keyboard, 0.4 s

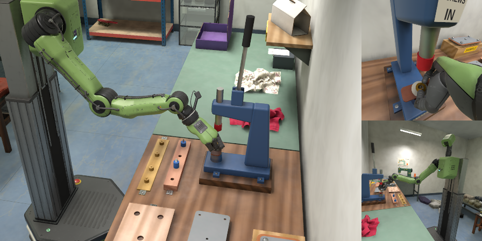R 130 932 1273, 35 90 26, 59 0 -81, 9, tips 17 29 107, 18 63 108, 6 43 68, -10 42 60. Base. Camera 1053, 0 54 84, 100 0 0

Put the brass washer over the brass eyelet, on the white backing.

> d3 f6 s2 k2 q2 j2 x4
